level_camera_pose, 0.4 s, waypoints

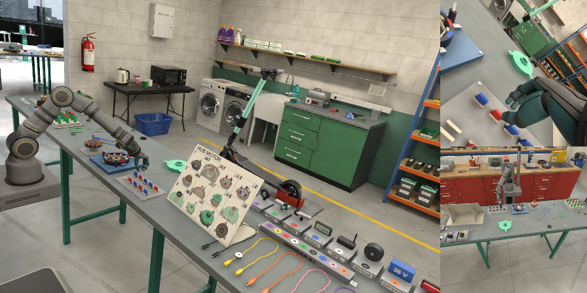R -308 706 1440, 0 100 0, 67 0 74, 13, tips 12 26 104, 20 52 106, 5 52 105. Base. Camera 773, 5 34 94, 99 -15 0
R423676610500600500567500574013t500500500i500500500m500500500 B500500500

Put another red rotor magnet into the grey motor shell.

R423685609500600500569500573013i500500499
